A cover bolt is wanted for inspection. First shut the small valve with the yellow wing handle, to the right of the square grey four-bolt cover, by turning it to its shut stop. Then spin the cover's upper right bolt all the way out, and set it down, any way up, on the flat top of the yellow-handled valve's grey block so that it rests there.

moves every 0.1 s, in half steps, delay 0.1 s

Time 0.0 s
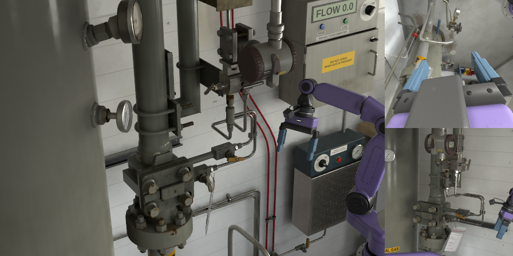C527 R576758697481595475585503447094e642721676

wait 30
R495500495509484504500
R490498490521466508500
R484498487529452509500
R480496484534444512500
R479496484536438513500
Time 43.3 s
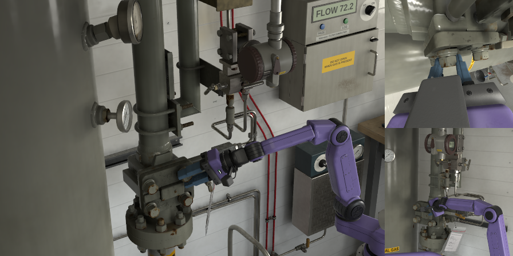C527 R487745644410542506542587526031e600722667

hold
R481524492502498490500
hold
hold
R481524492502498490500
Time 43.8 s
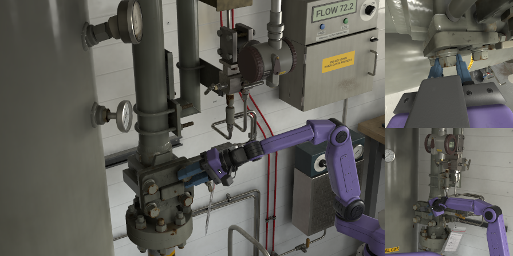C527 R487745644410543506543586526031e600722667

hold
hold
R481524492501498492500
R481524492504498491500
hold
hold
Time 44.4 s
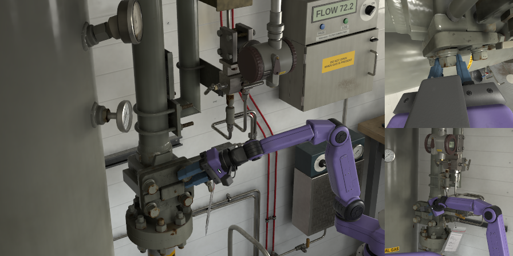C527 R487745644411545506545585528031e599722667

hold
R481524492501498492500
hold
R481524492502498490500
hold
hold
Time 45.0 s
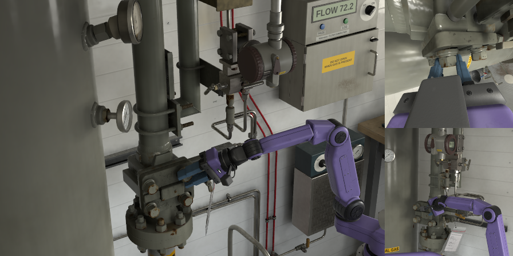C527 R487746644412546507546584528031e599722667

R481524492501498492500
hold
R481524494502500490500
hold
hold
R481524494501498492500
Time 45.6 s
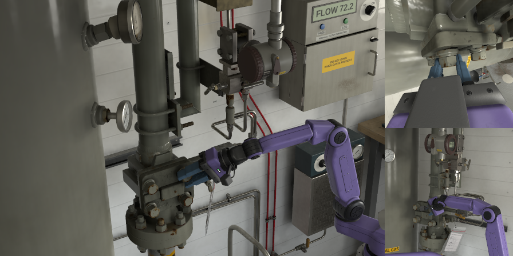C527 R487746644412547507547583529031e599722666

hold
R481524494502500490500
hold
hold
hold
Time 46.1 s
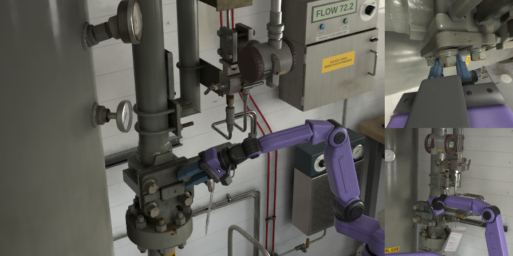C527 R487746644413549508549582530031e598722666

R481524494501500492500
hold
R481524494501498492500
hold
R483524495501498492500
hold
